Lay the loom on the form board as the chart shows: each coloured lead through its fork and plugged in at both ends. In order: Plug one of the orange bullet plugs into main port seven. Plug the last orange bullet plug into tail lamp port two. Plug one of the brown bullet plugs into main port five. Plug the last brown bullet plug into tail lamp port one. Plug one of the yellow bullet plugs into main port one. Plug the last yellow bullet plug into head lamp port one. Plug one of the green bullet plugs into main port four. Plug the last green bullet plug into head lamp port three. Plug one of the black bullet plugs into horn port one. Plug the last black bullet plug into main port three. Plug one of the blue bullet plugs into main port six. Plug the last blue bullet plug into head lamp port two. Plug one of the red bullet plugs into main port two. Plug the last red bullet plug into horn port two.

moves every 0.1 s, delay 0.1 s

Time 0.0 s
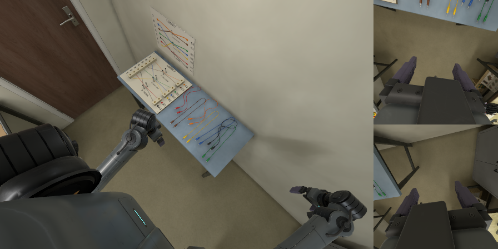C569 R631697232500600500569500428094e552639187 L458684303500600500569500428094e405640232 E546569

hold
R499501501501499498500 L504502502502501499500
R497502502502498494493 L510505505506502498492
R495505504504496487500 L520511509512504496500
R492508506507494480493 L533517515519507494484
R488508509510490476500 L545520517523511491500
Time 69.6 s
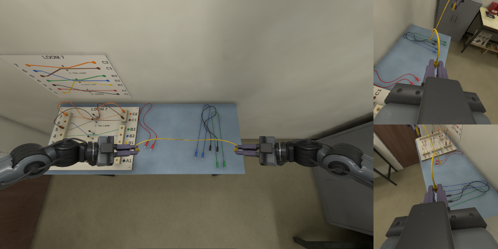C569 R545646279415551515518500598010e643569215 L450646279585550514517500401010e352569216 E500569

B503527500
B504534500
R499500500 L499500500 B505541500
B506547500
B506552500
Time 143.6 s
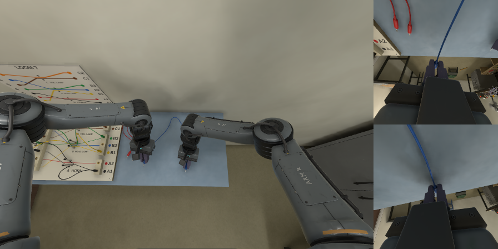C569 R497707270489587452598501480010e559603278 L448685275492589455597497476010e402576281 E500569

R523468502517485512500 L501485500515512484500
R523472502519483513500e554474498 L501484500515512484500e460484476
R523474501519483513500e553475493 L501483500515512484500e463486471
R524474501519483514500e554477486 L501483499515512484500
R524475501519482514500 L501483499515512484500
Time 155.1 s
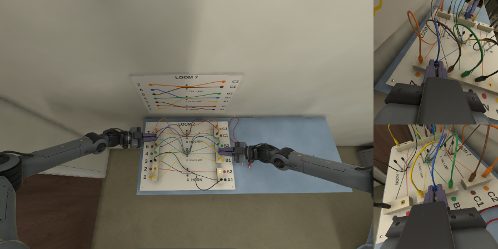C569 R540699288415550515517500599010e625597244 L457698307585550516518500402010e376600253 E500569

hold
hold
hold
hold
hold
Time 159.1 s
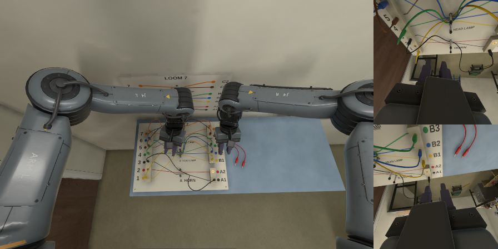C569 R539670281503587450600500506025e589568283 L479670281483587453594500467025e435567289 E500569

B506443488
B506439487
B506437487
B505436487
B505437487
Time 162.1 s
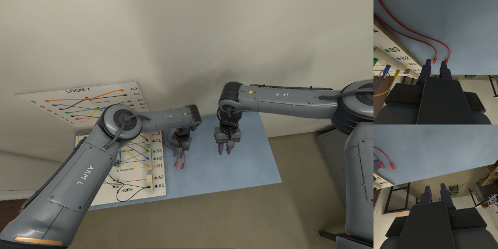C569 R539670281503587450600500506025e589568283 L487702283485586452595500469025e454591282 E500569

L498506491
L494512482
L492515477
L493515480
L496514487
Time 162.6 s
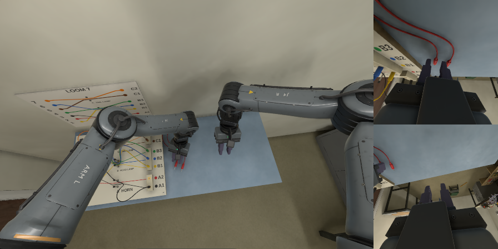C569 R539670281503587450600500506025e589568283 L484707276485587452595500469025e449594282 E500569

L498511494e496512495
hold
L500501500
L500501500
L500501500500500500475
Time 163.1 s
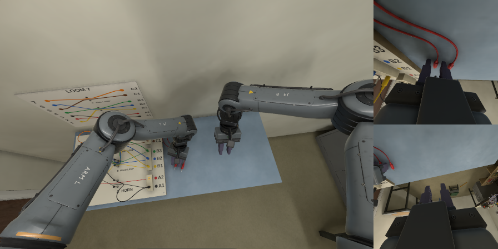C569 R539670281503587450600500506025e589568283 L483711273485587452595500469025e448598281 E500569

hold
hold
hold
hold
hold
hold
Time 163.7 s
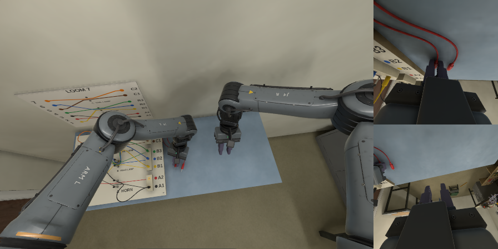C569 R539670281503587450600500506025e589568283 L483711273485587452595500469010e448598281 E500569

hold
R492505499500502500500 L500490499
R484511499500504500500 L499478499
R474518500500506500500 L492465502
R468522500500508500500 L485456502
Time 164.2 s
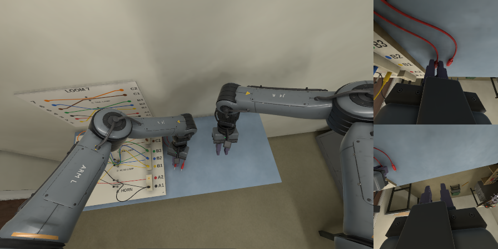C569 R537671281502586450600500504025e587570283 L483707273485587452595500469010e445595282 E500569

R464524499500509500500 L479454502e465467510
R464524499500509500500 L476455502e466467507
R465524499500509501500 L475456502e469464505
R465524499501509501500 L473459503e471461502
R466525499501509500500 L467465503e469466499
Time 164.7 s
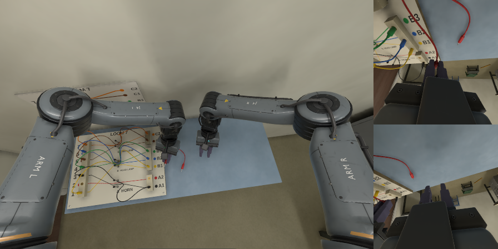C569 R517685281493586450599500487025e574583285 L472681275485587453595500469010e427577287 E500569

R466524500500508500500 L459473504e465473494
R466524499500508500500e476526493 L454485504
R470523499501507500500e478526492 L454494505500500500500
R480519499e482521492 L464499503
R487512501e487515492 L477500502
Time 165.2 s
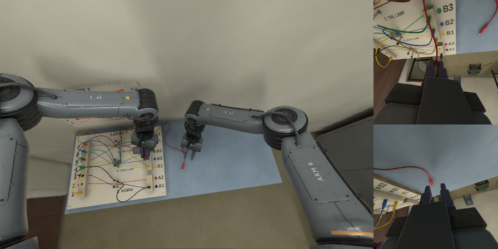C569 R499698280486586452596500472025e561596282 L450669277485587452595500470010e407564284 E500569

R495507501500501500500 L489501502
hold
L500500500
hold
hold
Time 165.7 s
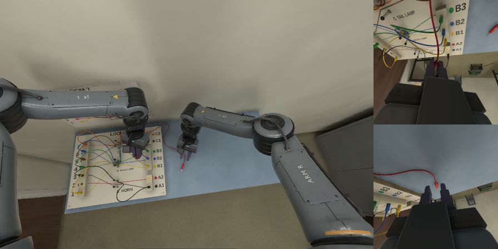C569 R495702280485586452596500471025e557600280 L443669277485587453595500469010e403563282 E500569

hold
R498505491
R495511482
R493516478
R494517480501501501500e503518491
R496514488e502516492
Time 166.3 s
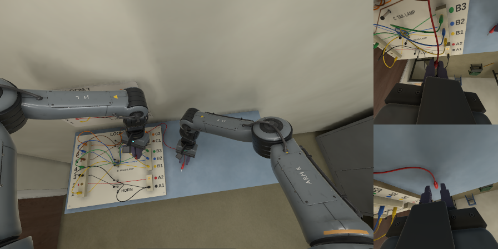C569 R494706274486586452596500471025e557604278 L443669277485587453595500469010e403563282 E500569

R500510495500500500500e498509495 L501500500
R499505499
hold
hold
R500500500500500500475
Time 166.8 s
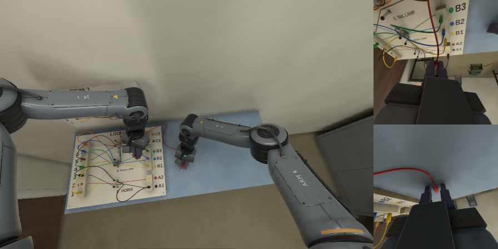C569 R493711271485587452595500470025e557608276 L443669277485587453595500469010e403563282 E500569

hold
hold
hold
hold
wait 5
R500491500 L500499499502502497500
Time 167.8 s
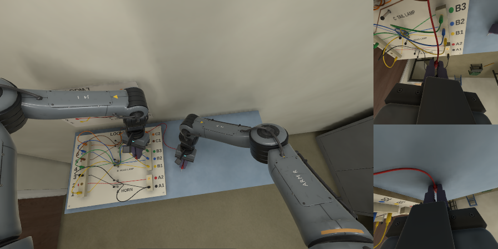C569 R493711271485587452595500470010e557608276 L443669277485587453595500469010e403563282 E500569

R502481500501499501500 L501497499505504494500
R510472500508494504500 L501495498510507489500
R519466500514488508500 L502493497513510486500
R525468499518484511500 L503492496514511484500
R526473499519482513500e555477497 L503492496514511483500
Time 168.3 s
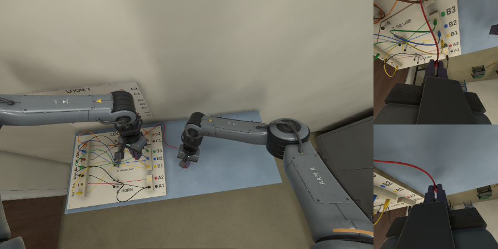C569 R496701271484590459597507477010e571603278 L444668277492593463592492461010e392560277 E500569

R526474498520481513500 L503491496514511483500
R526474499520482513500 L503491496514511484500
R525474499520482513500 L504490495514511484500e462509459
R525474498521482513500 L504490495514511484500e462512454
R525474498521482513500 L503490495515511484500
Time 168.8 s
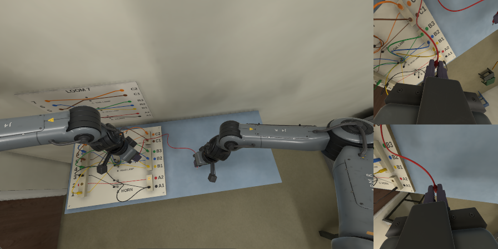C569 R511684270469595490592533523010e602591271 L446662274520597491574478436010e370560258 E500569

R526473498520482512500 L503490495514511483500
R525473498520481512500 L503489495514511483500
R524473498521481513500 L503488495515511484500
R525472497521482514500 L504488494514512484500
R526472496521482514500 L504488493514512483500
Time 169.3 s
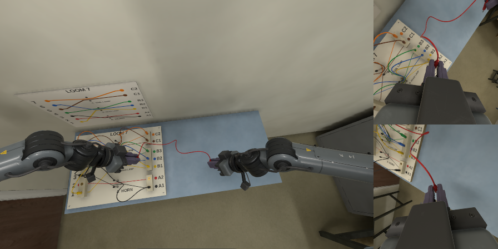C569 R525669269447584512568534566010e630582245 L447656272550586509551479417010e354566229 E500569

R526472497521481513500 L503488494515511483500
R525471496521481513500 L503487494515511483500
R525471497521481513500 L503487493514512484500
R524473496519482513500 L502488493513511485500
R519479497515486510500 L501490495511508488500
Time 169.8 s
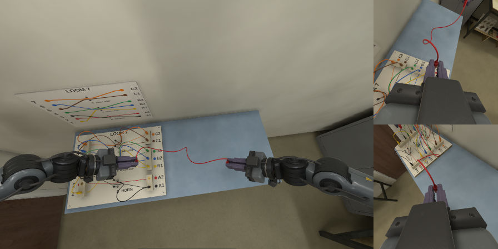C569 R539652267423562518533513594010e643571213 L449649268576563515526492404010e351568208 E500569

R513487497510491507500 L501494497507505492500
R506494499 L500497499503503496500
R502499500501499501500
R500500500 L500500500
hold
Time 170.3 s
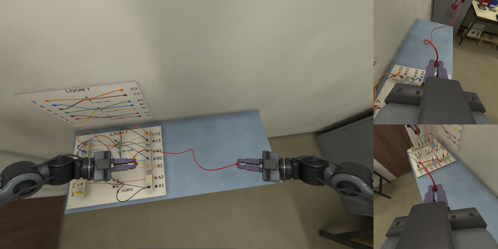C569 R545646266415550516518499598010e644567204 L450646266585550515517500401010e351568205 E500569

hold
B500501500
B498505501
B495514503
B491524506
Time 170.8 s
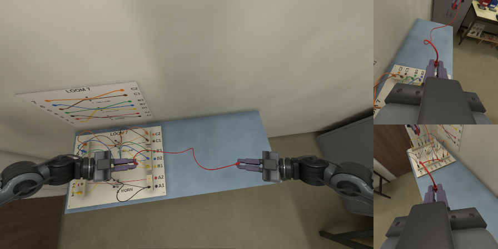C569 R545646266415550516518500598010e643567204 L450646266585550515517500401010e350569205 E500569

B487534509
B484543511
B481550512
B479555513
B477558514
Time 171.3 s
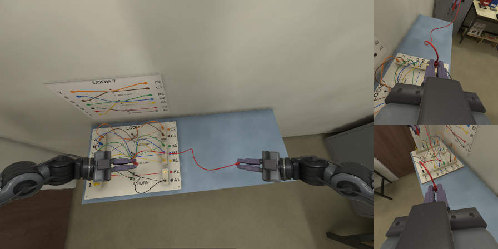C569 R545646266415550516518500598010e643567204 L450646266585550515517500401010e350569205 E500569

B476560515
B477560515
B478558514
B479554513
B481549512
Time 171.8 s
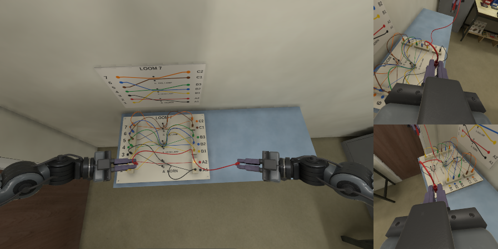C569 R545646266415550516518500598010e644567204 L450646266585550515517500401010e351568205 E500569

B484542511
B487534509
B491525506
L502500500 B495514503
hold
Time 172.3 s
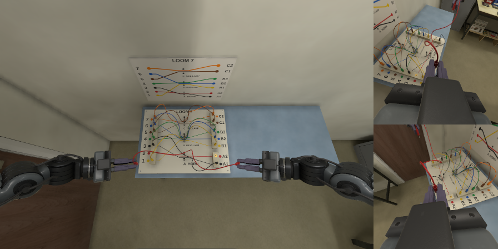C569 R545646265415550516518500598010e644567204 L449646266585550514517500401010e351568205 E500569

hold
hold
hold
hold
hold
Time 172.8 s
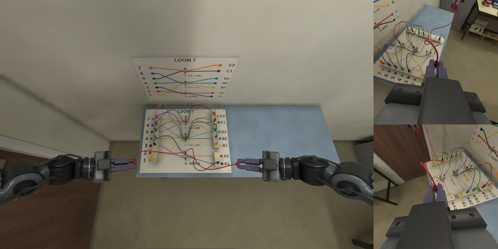C569 R545646266415550516518500598010e644567204 L450646266585550514517500401010e351568205 E500569

hold
hold
hold
hold
hold
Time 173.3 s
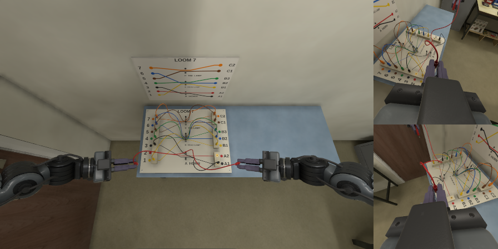C569 R545646266415550516518500598010e644567204 L450646266585550514517500401010e351568205 E500569

hold
R499503500 L499503500
R499506500 L499506500
R498512500 L498512500
R497518500 L496518500
R495525500 L495524500
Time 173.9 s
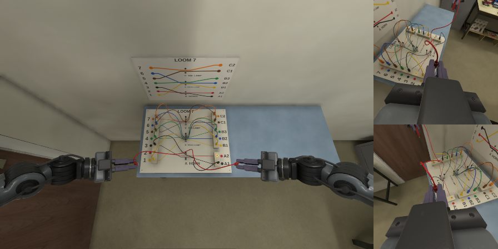C569 R545649266415550516518500598010e643568206 L449649266585550514517500401010e351569207 E500569

R494530501 L494530501
R494536501 L494536501e504509521
R495539500 L494540500e504514521
R496541499 L496541499
R498541500 L497540501
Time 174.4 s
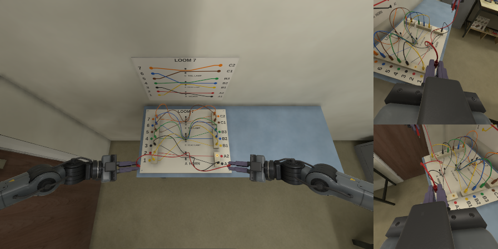C569 R542666266415550515518500598010e641577218 L446667266585550514516500401010e352574218 E500569

R499540500 L498540501
R500538502 L500538502
R502529512 L503529513
R503517523e491510517 L505518528
R504507530e492505517 L507507539
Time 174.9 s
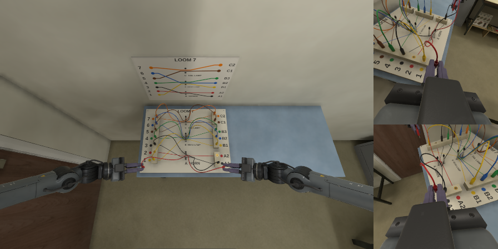C569 R541687268415550516518500598010e636589229 L446687269586550514517500401010e358585231 E500569

R502502531e493503515 L508502540
R497500526 L511500534
R492499520 L515500525
R490500511 L514500514
R490500503 L511500504
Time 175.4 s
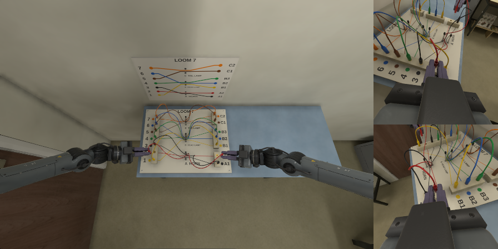C569 R541689282415550516518500598010e632592237 L452689287585550514516500401010e364590242 E500569

R494500500 L505500499
R498500500 L502500499
hold
hold
hold
R500507500 L499506500
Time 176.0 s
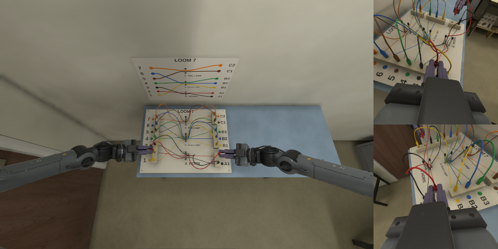C569 R538689283415550516518500598010e631593238 L455689288585550514517500401010e365591243 E500569

R500514500 L499513500
R500515500 L500514500
R500511500 L501511499
R500508500 L500508500
R500507500 L499506500
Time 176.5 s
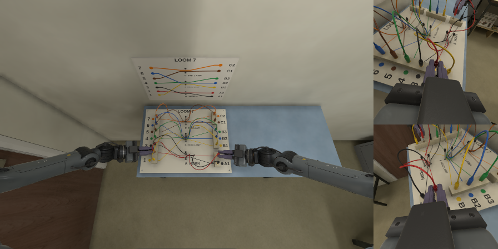C569 R538694283415550516518500598010e628596239 L455694288585550514517500401010e367594244 E500569

L500504500
L500502500
hold
hold
R500505500 L499505500
R500509500 L499508500
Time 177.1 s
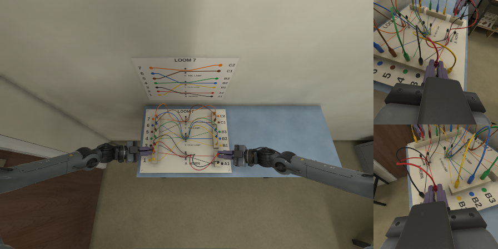C569 R538696283415550516518500598010e628597240 L455696288585550514517500401010e368596244 E500569

R501511500 L499510500e505504505
R502510500 L498510500
R502510500 L498510500
hold
hold
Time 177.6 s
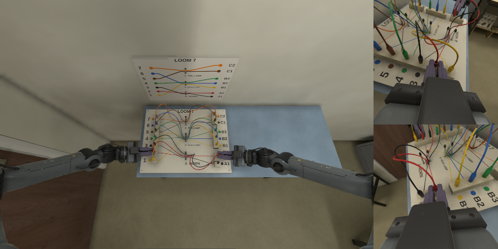C569 R538699283414548515517500598010e626600240 L455699288586548514516500401010e370598246 E500569

R501502500 L499502500
R500500500 L500499500
hold
L500500500
R500501500
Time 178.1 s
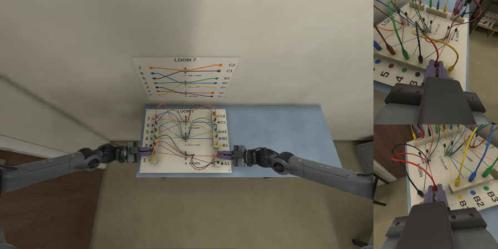C569 R538699283415550516518500598010e627599240 L455698288585550515517500401010e369597246 E500569

hold
hold
R500501500500500500512 L500500500500500500512
hold
hold
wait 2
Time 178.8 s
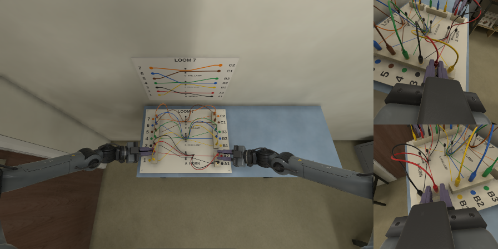C569 R538699283415550516518500598022e627599240 L455699288585550514517500401014e369597246 E500569

hold
R502498500 L498499500
R506495500 L493496500
R512490500 L488490500
R518485500 L483485500
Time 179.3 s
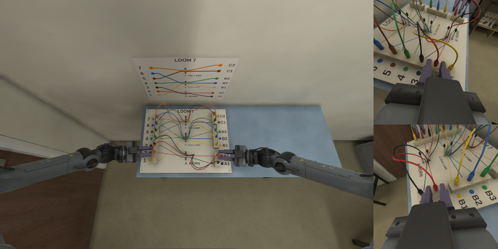C569 R540697283415550516518500598022e627598239 L453697288585550514517500401022e368596245 E500569

R519476500e514478491 L481477500
R517466500 L483466500
R514458500 L486458500
R513455500 L487454500
R512455500 L488455500
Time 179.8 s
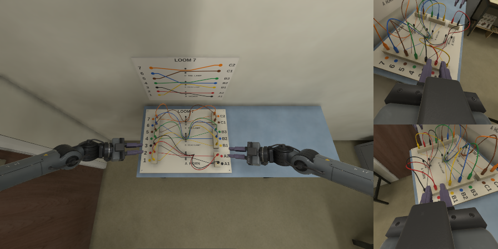C569 R549680283415550516518500598022e636586232 L444679288585550515517500401022e360584237 E500569

R511456500 L489456500
R509464500 L491463500
R506476500 L494476500
R503487500 L497487501
R501494501 L499495501
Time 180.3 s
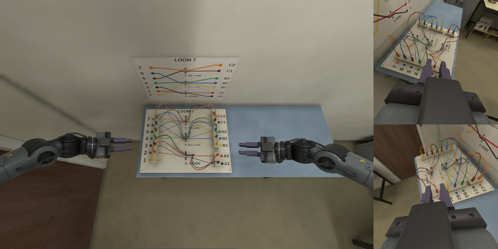C569 R554661283415550516518500598022e641574220 L439660288585550515517500401022e354573225 E500569

hold
L500500500
hold
hold
hold
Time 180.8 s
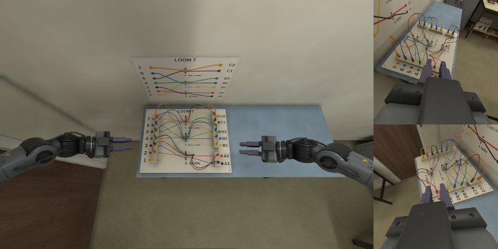C569 R554660283415550516518500598022e641574220 L439660288585550514517500401022e353573224 E500569

hold
hold
hold
hold
hold
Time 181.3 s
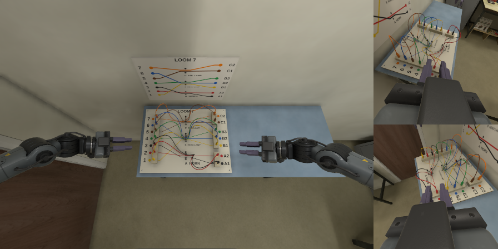C569 R554660283415550516518500598022e641574220 L439660288585550514517500401022e353573224 E500569

done
